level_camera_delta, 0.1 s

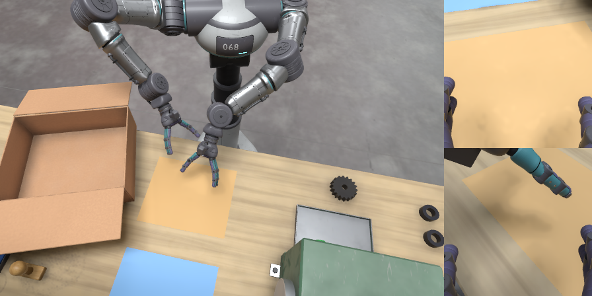R -95 671 414, 46 62 -64, -75 -12 -65, 83, tips 0 -50 96, 8 49 97, -8 49 97. L -47 676 313, -30 64 -70, -89 6 44, 83, tips 0 50 96, 8 -49 97, -8 -49 97. Camera 743, 2 86 51, 100 -2 0

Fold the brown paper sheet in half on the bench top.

R498505499501502503500 L500500500
